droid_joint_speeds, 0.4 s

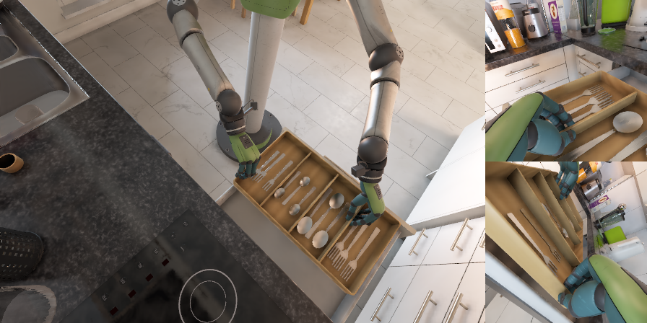R joints 74 -2 -93 47 68 -29 -11, 715 131 120, 37 -3 -93, 45 88 15, 0, tips 14 41 124, 16 55 125, 4 57 125, -12 58 121, -28 54 109. L joints 54 43 -50 53 32 -45 80, 752 492 113, 40 -21 -89, -56 -82 -6, 0, tips 18 -41 124, 24 -56 126, 4 -54 125, -12 -51 121, -28 -51 109. Camera 1019 185 801, -44 -9 -90, -32 95 6

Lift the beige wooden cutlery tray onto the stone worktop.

[0.02, 0.01, 0.01, 0.03, 0.00, -0.03, 0.01, 1.00, 0.000, 0.000, 0.000, 0.000, 0.000, 0.000, 0.000, 0.000, 0.000, 0.000, 0.000, 0.000, 0.000, 0.000, 0.000, 0.01, 0.01, 0.01, 0.03, -0.01, -0.03, 0.01, 1.00, -0.003, 0.003, 0.000, 0.000, 0.000, 0.000, 0.000, 0.000, 0.000, 0.000, 0.000, 0.000, 0.000, 0.000, 0.000]
